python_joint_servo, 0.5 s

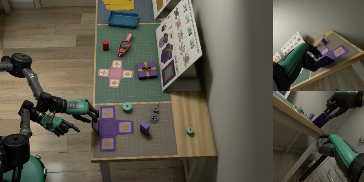R joints 81 -23 -123 73 26 -115 134, 447 119 733, 52 -27 -81, 71 -39 59, 0, tips 33 78 95, 29 110 121, 5 40 64, -10 38 59, -22 38 55. L joints 51 39 -53 122 2 -78 61, 569 96 878, 43 1 -90, -90 0 -43, 15, tips 16 -33 123, 23 -62 125, 6 -64 125, -10 -40 65, -21 -39 59. Torso joints 184. Base. Camera 705 -671 2154, 4 58 -81, 100 -6 1
right.servo_j([1.417, -0.399, -2.147, 1.266, 0.457, -2.012, 2.347])
right.gripper.move(0.000)
right.move_thumb(0.033, 0.078, 0.095)
right.move_index(0.029, 0.110, 0.121)
right.move_middle(0.005, 0.040, 0.064)
right.move_ring(-0.010, 0.038, 0.059)
right.move_little(-0.022, 0.038, 0.055)
left.servo_j([0.890, 0.677, -0.922, 2.133, 0.036, -1.368, 1.066])
left.gripper.move(0.015)
left.move_thumb(0.016, -0.033, 0.123)
left.move_index(0.023, -0.062, 0.125)
left.move_middle(0.006, -0.064, 0.125)
left.move_ring(-0.010, -0.040, 0.065)
left.move_little(-0.021, -0.039, 0.059)
torso.move(0.184)
base.move(0.000, 0.000, 0.000)

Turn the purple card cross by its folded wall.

right.move_index(0.029, 0.109, 0.122)
right.move_middle(0.005, 0.040, 0.063)
left.servo_j([0.872, 0.678, -0.930, 2.117, 0.014, -1.343, 1.077])
left.gripper.move(0.020)
left.move_thumb(0.015, -0.029, 0.124)
left.move_index(0.023, -0.064, 0.125)
left.move_middle(0.006, -0.065, 0.125)
left.move_ring(-0.010, -0.040, 0.066)
left.move_little(-0.021, -0.039, 0.060)
